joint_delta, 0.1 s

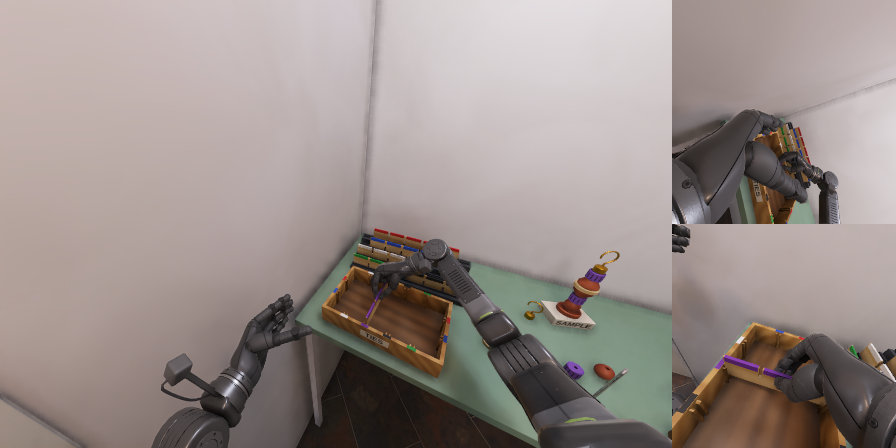R joints 35 40 -12 67 88 -81 -37, 511 -321 935, -16 41 -90, 78 61 14, 0, tips 15 39 124, 23 53 125, 5 53 125, -10 43 56, -21 39 54. L joints -4 0 -24 130 25 -43 86, 391 -48 1099, 24 -96 13, -94 -20 27, 96, tips 15 12 123, 21 -106 124, 4 -106 125, -13 -107 122, -28 -104 102. Torso joints 371. Base. Camera 77 -30 1488, 82 -28 -50, -32 -95 0

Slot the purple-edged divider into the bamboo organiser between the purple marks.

R496497500494498506492500t502528487i497486493m501490495r500500499l501500500 B500500500
